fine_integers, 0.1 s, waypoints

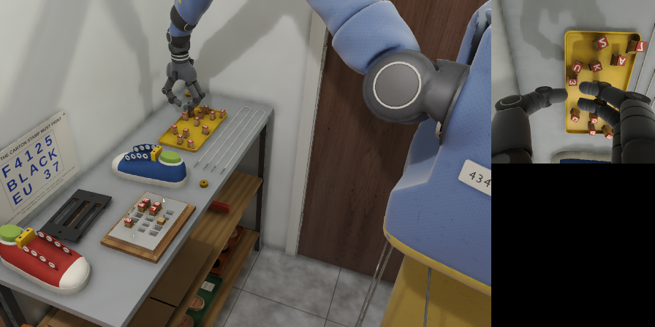R -111 -1037 886, 1 0 -100, -24 97 0, 16, tips 0 -20 158, 15 18 160, -15 18 160. Base. Camera 856 -39 1670, -64 -47 -60, -61 80 2
-11106,-103690,88555,-3715,31093,46,1579,0,-2014,15823,1517,1830,15981,-1517,1799,15973,0,0,0

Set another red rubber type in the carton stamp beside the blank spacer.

-11198,-103732,86861,-3700,31150,-68,1576,0,-2048,15910,1517,1859,16066,-1517,1745,15960,3,-4,4
